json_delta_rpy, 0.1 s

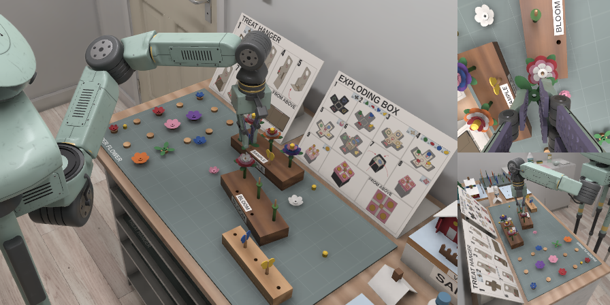R 696 -47 163, 0 1 -100, -95 31 0, 12. Base. Camera 78 -826 955, 44 62 -65, 82 -57 1

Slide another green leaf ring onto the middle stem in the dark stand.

{"arm": {"position": {"x": -6.9, "y": -21.3, "z": 0.2}, "rotation": {"roll": -0.1, "pitch": 0.1, "yaw": 1.4}, "grip": 0.08}}
